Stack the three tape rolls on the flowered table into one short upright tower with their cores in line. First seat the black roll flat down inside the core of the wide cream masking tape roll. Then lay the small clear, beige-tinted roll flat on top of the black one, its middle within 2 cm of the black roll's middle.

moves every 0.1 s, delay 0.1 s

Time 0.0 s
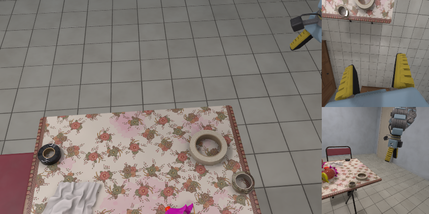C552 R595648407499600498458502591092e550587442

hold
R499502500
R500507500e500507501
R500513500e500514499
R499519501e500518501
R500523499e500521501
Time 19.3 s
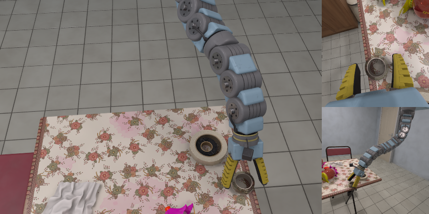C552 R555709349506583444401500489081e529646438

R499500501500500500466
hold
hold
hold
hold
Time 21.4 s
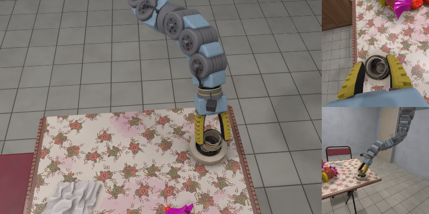C552 R534698378511583445402500481057e492648458

hold
hold
hold
R497506500
R495512501
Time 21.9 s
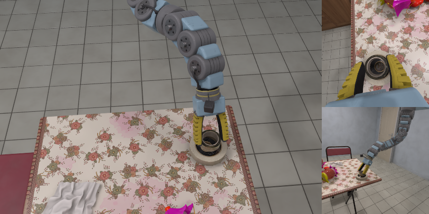C552 R533700379511583445402500481057e491650460

R496513501
R499510501
R501505500
R501501500
hold
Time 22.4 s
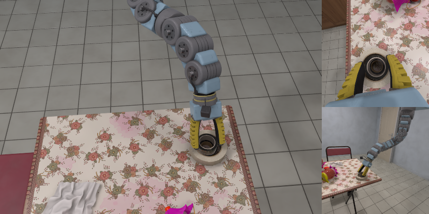C552 R532705379510583445402500481057e491652461

hold
R501501500500500500519
hold
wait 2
R500495499
R500488500e500498500
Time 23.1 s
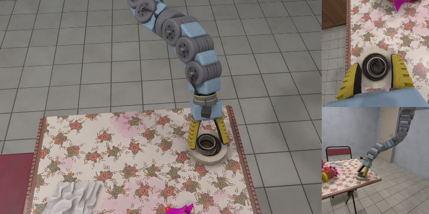C552 R532705379510583445402500481076e491652461

R500480501500500499511
R500472505
R497470509501500500511
R497471514
R496478515
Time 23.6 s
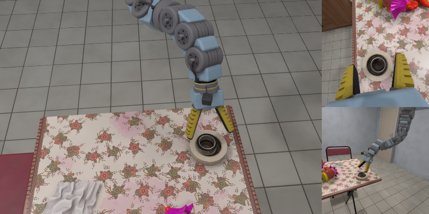C552 R532691382511583445402500481092e487646462

R498485511
R498493506
R500497503
hold
hold
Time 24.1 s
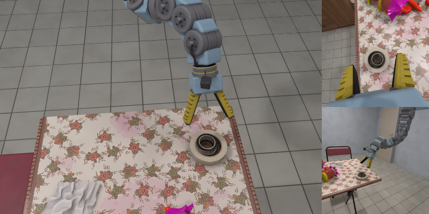C552 R531685386511583445402500481092e486644463

hold
hold
hold
hold
hold
